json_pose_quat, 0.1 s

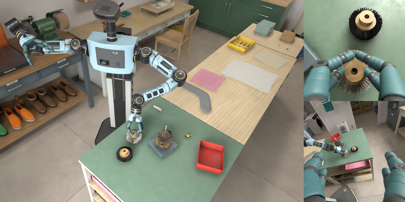R 416 -287 504, 44 78 -44, 78 -58 -25, 112, tips 19 -66 131, 19 66 131, -19 66 131, -19 -66 131. L 499 239 65, 56 0 -83, 1 -100 0, 0, tips 19 9 127, 19 -7 126, -19 -24 131, -19 24 131. Base. Camera 1349 393 1158, -73 -5 -68, -13 99 7
{"right": {"position": [0.416, -0.287, 0.504], "rotation": [0.327, -0.786, -0.323, -0.415], "gripper": 0.112, "thumb": [0.019, -0.066, 0.131], "index": [0.019, 0.066, 0.131], "middle": [-0.019, 0.066, 0.131], "ring": [-0.019, -0.066, 0.131]}, "left": {"position": [0.499, 0.239, 0.065], "rotation": [0.001, -0.956, -0.003, -0.294], "gripper": 0.000, "thumb": [0.019, 0.009, 0.127], "index": [0.019, -0.007, 0.126], "middle": [-0.019, -0.024, 0.131], "ring": [-0.019, 0.024, 0.131]}, "base": [0.000, 0.000, 0.000]}

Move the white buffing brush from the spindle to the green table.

{"right": {"rotation": [0.327, -0.785, -0.323, -0.415]}, "left": {"position": [0.498, 0.239, 0.056], "rotation": [0.000, -0.956, -0.002, -0.295], "thumb": [0.019, 0.005, 0.126], "index": [0.019, 0.000, 0.123], "middle": [-0.019, 0.000, 0.122], "ring": [-0.019, 0.000, 0.122]}}
